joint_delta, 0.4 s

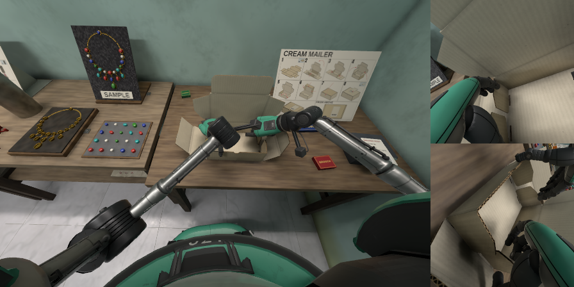R joints 15 56 -22 111 66 -55 -66, 482 -249 44, 46 -19 -87, 15 98 -13, 30, tips 16 16 107, 16 78 108, 6 43 74, -10 40 65, -22 39 58. L joints 31 2 -54 103 -16 -97 60, 456 -54 73, 8 0 -100, -98 -18 -8, 96, tips 16 20 119, 21 -113 120, 4 -115 121, -12 -114 117, -28 -112 97. Torso joints 262. Base. Head -7 49. Camera 120 -9 525, 57 -8 -82, -12 -99 1

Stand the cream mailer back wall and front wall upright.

R508500500498507490501500t500499501i500500500m500501500r500500500l501500501 L499498507491514500496500t500497501i500500500m499508502r500500500l500501500 E500500
